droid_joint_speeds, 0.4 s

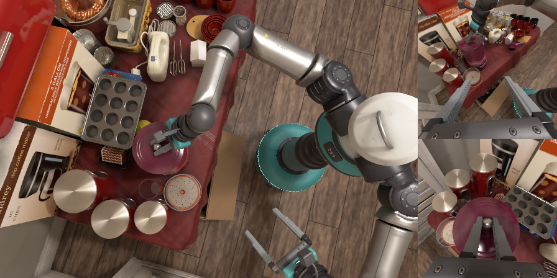R joints 107 60 -93 104 -111 76 56, 536 -275 264, 63 -11 -76, -17 -98 0, 22. L joints 78 43 -34 107 -71 90 -17, 382 52 367, 14 -74 -66, -99 -12 -7, 80. Torso joints 138. Camera 447 -111 1100, -7 -13 -99, -87 50 0

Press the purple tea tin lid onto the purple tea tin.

[0.02, -0.01, 0.02, -0.02, 0.02, 0.03, -0.02, 1.00, 0.00, 0.00, 0.00, 0.00, 0.00, 0.00, 0.00, 0.00, 0.001]
